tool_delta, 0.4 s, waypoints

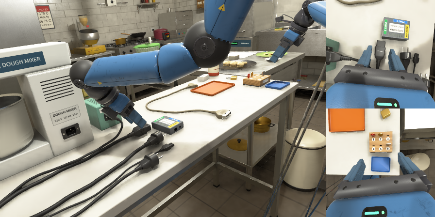R 492 209 1014, -39 86 33, 64 -1 77, 94. L -120 291 653, 44 82 37, 65 -1 -76, 48. Base. Camera 343, -4 37 93, 99 11 0

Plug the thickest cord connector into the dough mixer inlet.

R500500500 L484501527502499499500 B500500500
